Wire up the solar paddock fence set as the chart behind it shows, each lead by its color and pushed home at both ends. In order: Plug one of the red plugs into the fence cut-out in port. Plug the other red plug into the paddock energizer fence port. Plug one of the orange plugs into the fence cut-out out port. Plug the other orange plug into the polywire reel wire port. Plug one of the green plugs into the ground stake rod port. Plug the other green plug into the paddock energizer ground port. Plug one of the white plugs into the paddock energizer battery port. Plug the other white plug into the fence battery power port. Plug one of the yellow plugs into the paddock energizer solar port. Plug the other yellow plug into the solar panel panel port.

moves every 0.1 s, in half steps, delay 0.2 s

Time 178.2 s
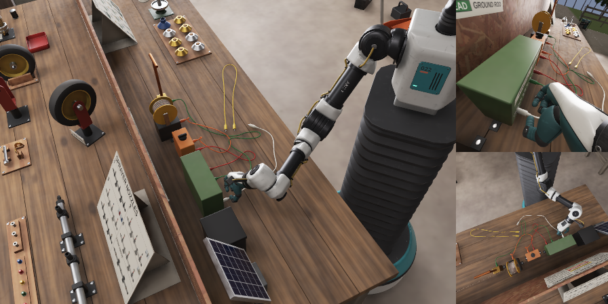C551 R485810457467592479464509593011t517529607i518565607m506543574r490540566l479539559e570763498

B498517451
B498521439
B498523431
B498525425
B498526424
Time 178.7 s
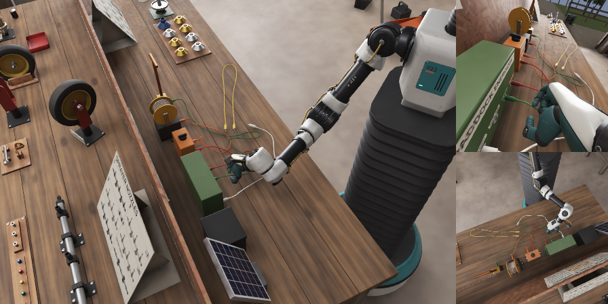C551 R488810485464592485481508598011t517529607i518565607m506543574r490540566l479539559e579763510

B498526425
B498523430
B498521437
B498517449
B499513462
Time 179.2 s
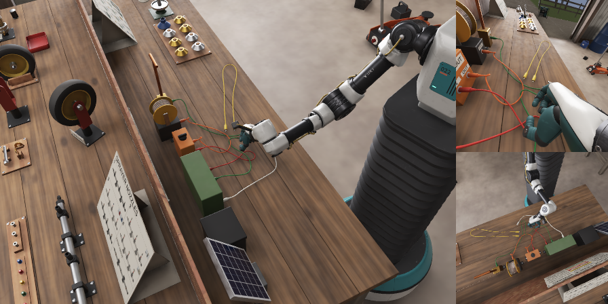C551 R501810522461592495507509599011t517529607i518565607m506543574r490540566l479539559e595763524

B499508477
hold
hold
hold
hold
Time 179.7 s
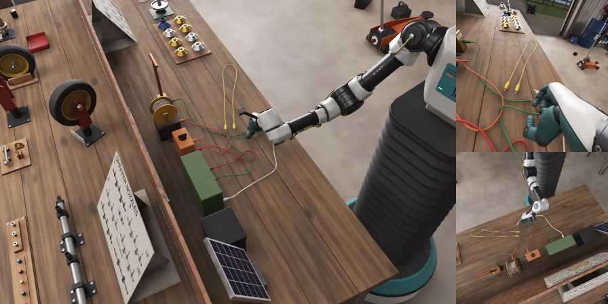C551 R506810532461592498515509599011t517529607i518565607m506543574r490540566l479539559e600763527

hold
hold
hold
hold
hold
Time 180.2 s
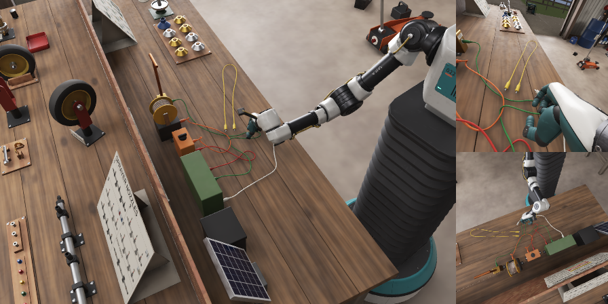C551 R506810532461592498514508599011t517529607i518565607m506543574r490540566l479539559e600763526

R519502521502510501500
R539506542506522500500
R561516567511534500500
R567520578511540500500
R561528571509536499500
R544526551507526499500
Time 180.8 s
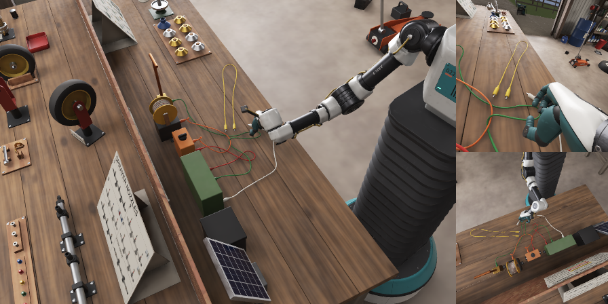C551 R514812542461592509530504595011t517529607i518565607m506543574r490540566l479539559e604766533

R526516526504514500500
R511504511
hold
hold
hold
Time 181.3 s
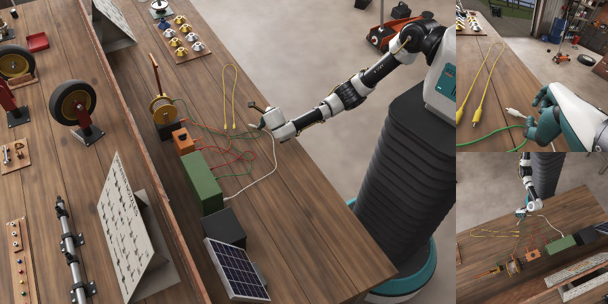C551 R522817551463591518545500589011t517529607i518565607m506543574r490540566l479539559e606766536

R479518509
R458538517500502500500
R456542518
R469532513
R484522508
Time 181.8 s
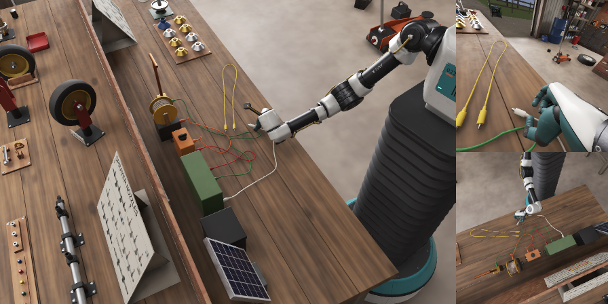C551 R516823554464591518546500589011t517529607i518565607m506543574r490540566l479539559e599763531

R492512503
R499504502
hold
hold
Rt500505500i500495500
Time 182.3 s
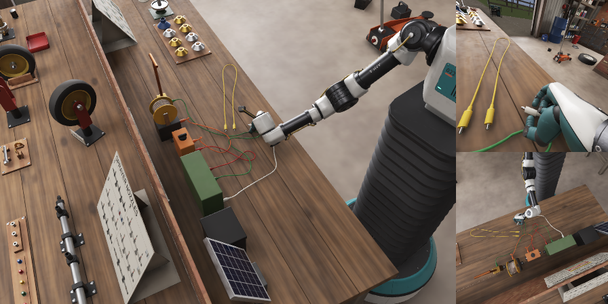C551 R513827555463591518546500589011t517529606i518565607m506543574r490540566l479539559e595760528

hold
hold
Ri501495500
Ri501495500
Rt500502500i501495500
Rt500500499i500499499
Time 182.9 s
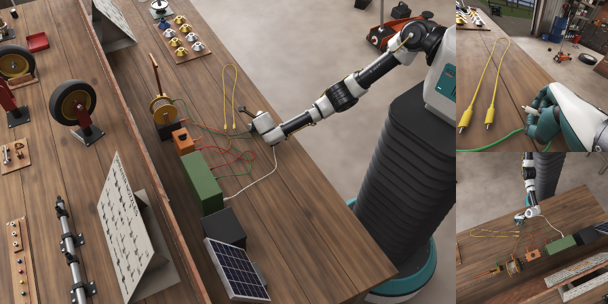C551 R513827555463591518546501589004t518533606i518559608m506543574r490540566l479539559e595760528

Rt500504498i500496498m500500499r500501498l500500499
Rt500508496i501492496m500500497r500500497l500500497
R503498499t501509496i502491496l501500497
Rt500506498i501494498m500500497r500500497
Rt500505498m500500497r500500497l501501497
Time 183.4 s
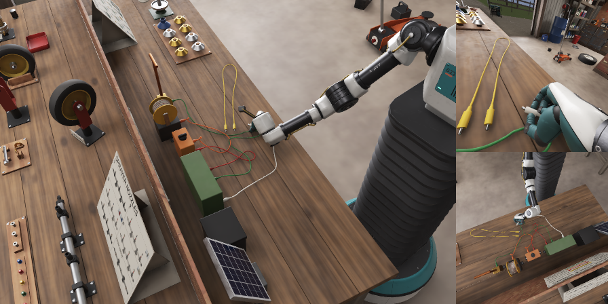C551 R513827555464591518546500589001t518534606i519556607m506543572r490540564l479539558e595760528

Rt500506498m500500497r500500497
Rt500507497i501493497m500500497r500500497
Rt501508496i502492496m500500497r500500497l500500498
Rt501509496i502491496m500500497l500500498
R503486499m500500497r500501498
